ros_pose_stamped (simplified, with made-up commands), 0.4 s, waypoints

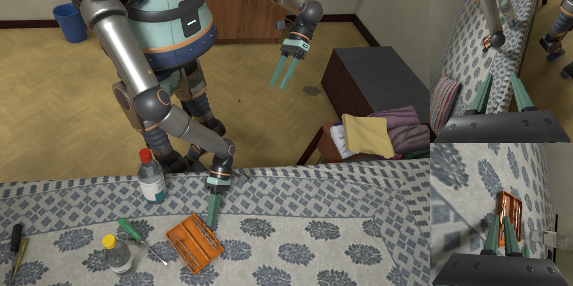R 485 -298 35, 37 -69 -62, -13 -70 70, 10. L 420 87 304, 9 -69 -72, -84 34 -42, 40. Camera 730 -609 896, -39 50 -77, 76 64 3
right_pose: {position: {x: 0.4848, y: -0.2977, z: 0.0354}, orientation: {x: 0.899, y: 0.013, z: 0.202, w: 0.389}}
right_gripper: {position: 0.0102}
left_pose: {position: {x: 0.4203, y: 0.0875, z: 0.3042}, orientation: {x: 0.459, y: -0.806, z: 0.345, w: 0.144}}
left_gripper: {position: 0.0402}

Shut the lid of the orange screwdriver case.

right_pose: {position: {x: 0.4911, y: -0.3091, z: 0.0260}, orientation: {x: 0.899, y: 0.014, z: 0.202, w: 0.389}}
left_pose: {position: {x: 0.4203, y: 0.0874, z: 0.3043}, orientation: {x: 0.459, y: -0.806, z: 0.345, w: 0.143}}
